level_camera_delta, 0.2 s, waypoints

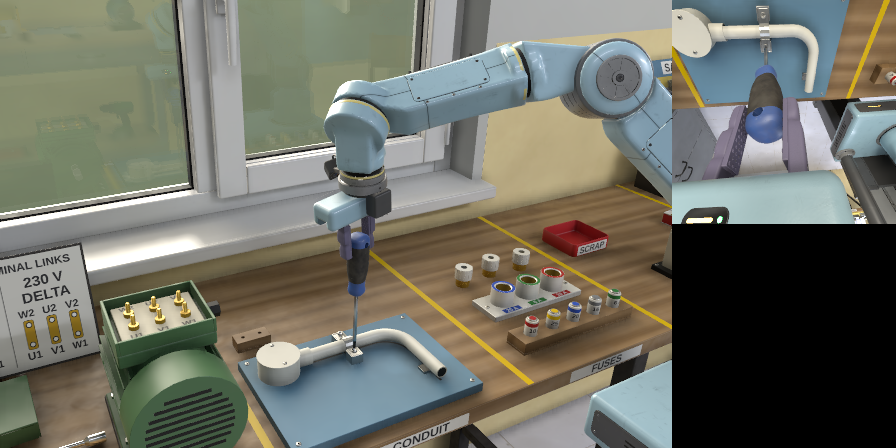R 48 425 854, 7 99 8, 76 -10 64, 32. Base. Camera 651, 0 42 91, 100 -1 0

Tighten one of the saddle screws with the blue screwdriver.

R501506498499524500468 B500500500
